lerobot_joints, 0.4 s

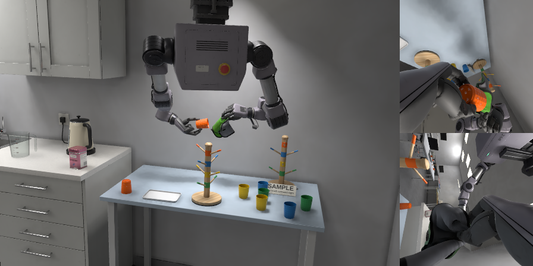R joints 14 24 86 115 -91 -129, 484 -162 1210, 46 80 -38, -60 59 54, 2, tips 18 31 125, 21 49 125, 5 46 125, -12 43 55, -28 41 51. L joints 43 -6 38 63 -100 87, 539 -26 1156, -20 -94 27, 23 22 95, 43, tips 15 -18 124, 23 -75 125, 5 -76 125, -12 -43 56, -28 -40 51. Torso joints 746. Base. Camera -1498 201 1568, 97 -11 -22, -11 -99 3
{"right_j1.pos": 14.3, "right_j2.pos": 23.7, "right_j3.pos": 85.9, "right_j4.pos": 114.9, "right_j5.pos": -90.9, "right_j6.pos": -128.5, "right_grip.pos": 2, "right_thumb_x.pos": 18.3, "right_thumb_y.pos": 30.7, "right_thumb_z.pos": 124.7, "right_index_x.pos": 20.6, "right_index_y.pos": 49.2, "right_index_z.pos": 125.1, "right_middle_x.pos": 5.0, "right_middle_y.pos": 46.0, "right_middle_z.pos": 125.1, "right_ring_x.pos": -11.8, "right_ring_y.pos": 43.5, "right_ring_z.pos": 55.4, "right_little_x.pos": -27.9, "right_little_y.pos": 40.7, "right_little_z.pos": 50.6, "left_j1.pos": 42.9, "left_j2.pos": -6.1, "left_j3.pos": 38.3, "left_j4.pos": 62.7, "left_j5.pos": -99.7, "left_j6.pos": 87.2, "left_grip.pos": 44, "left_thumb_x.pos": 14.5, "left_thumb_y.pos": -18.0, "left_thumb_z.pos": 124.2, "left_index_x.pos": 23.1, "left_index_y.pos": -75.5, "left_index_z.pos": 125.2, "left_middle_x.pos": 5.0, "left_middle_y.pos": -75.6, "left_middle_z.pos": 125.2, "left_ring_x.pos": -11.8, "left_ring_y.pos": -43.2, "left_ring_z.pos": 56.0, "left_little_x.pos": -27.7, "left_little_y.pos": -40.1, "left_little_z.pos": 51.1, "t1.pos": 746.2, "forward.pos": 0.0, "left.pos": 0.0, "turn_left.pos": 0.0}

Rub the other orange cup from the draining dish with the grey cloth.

{"right_j1.pos": 17.2, "right_j2.pos": 18.6, "right_j3.pos": 81.8, "right_j4.pos": 112.7, "right_j5.pos": -94.8, "right_j6.pos": -129.4, "right_grip.pos": 0, "right_thumb_x.pos": 16.4, "right_thumb_y.pos": 42.8, "right_thumb_z.pos": 121.6, "right_index_x.pos": 19.6, "right_index_y.pos": 42.4, "right_index_z.pos": 122.2, "right_middle_x.pos": 5.0, "right_middle_y.pos": 41.1, "right_middle_z.pos": 122.1, "right_ring_x.pos": -11.7, "right_ring_y.pos": 43.5, "right_ring_z.pos": 55.3, "right_little_x.pos": -27.5, "right_little_y.pos": 40.3, "right_little_z.pos": 51.0, "left_j1.pos": 42.9, "left_j2.pos": -6.1, "left_j3.pos": 38.2, "left_j4.pos": 62.7, "left_j5.pos": -99.7, "left_j6.pos": 87.2, "left_grip.pos": 29, "left_thumb_x.pos": 17.2, "left_thumb_y.pos": -46.8, "left_thumb_z.pos": 116.4, "left_index_x.pos": 22.1, "left_index_y.pos": -60.1, "left_index_z.pos": 122.2, "left_middle_x.pos": 5.0, "left_middle_y.pos": -61.1, "left_middle_z.pos": 121.0, "left_ring_x.pos": -11.7, "left_ring_y.pos": -42.8, "left_ring_z.pos": 56.0, "left_little_x.pos": -27.6, "left_little_y.pos": -40.2, "left_little_z.pos": 51.2, "t1.pos": 746.2, "forward.pos": 0.0, "left.pos": 0.0, "turn_left.pos": 0.0}
